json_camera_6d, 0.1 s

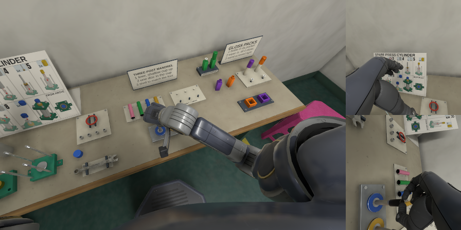R -58 24 609, 14 15 98, -94 -29 17, 1, tips 17 35 107, 19 57 108, 6 44 68, -10 41 61, -21 40 55. L -395 -31 286, 13 2 99, 78 62 -11, 96, tips 15 12 123, 21 -106 124, 4 -106 125, -13 -107 122, -28 -104 102. Base. Head -14 59. Camera 636, 0 -52 -86
{"right": {"position": [-0.058, 0.024, 0.609], "rotation": [-0.305, 0.947, -0.101, -0.942, -0.285, 0.174], "gripper": 0.001, "thumb": [0.017, 0.035, 0.107], "index": [0.019, 0.057, 0.108], "middle": [0.006, 0.044, 0.068], "ring": [-0.010, 0.041, 0.061], "little": [-0.021, 0.040, 0.055]}, "left": {"position": [-0.395, -0.031, 0.286], "rotation": [0.616, -0.785, -0.068, 0.777, 0.619, -0.114], "gripper": 0.096, "thumb": [0.015, 0.012, 0.123], "index": [0.021, -0.106, 0.124], "middle": [0.004, -0.106, 0.125], "ring": [-0.013, -0.107, 0.122], "little": [-0.028, -0.104, 0.102]}, "base": [0.000, 0.000, 0.000], "head": [-0.253, 1.027]}

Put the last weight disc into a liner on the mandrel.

{"right": {"position": [-0.058, 0.024, 0.609], "rotation": [-0.305, 0.947, -0.100, -0.942, -0.285, 0.174], "gripper": 0.004, "thumb": [0.017, 0.032, 0.107], "index": [0.019, 0.060, 0.108], "middle": [0.006, 0.044, 0.067], "ring": [-0.010, 0.041, 0.061], "little": [-0.021, 0.040, 0.055]}, "left": {"position": [-0.395, -0.031, 0.286], "rotation": [0.616, -0.785, -0.068, 0.777, 0.620, -0.113], "gripper": 0.096, "thumb": [0.015, 0.012, 0.123], "index": [0.021, -0.106, 0.124], "middle": [0.004, -0.106, 0.125], "ring": [-0.013, -0.107, 0.122], "little": [-0.028, -0.104, 0.102]}, "base": [0.000, 0.000, 0.000], "head": [-0.251, 1.026]}
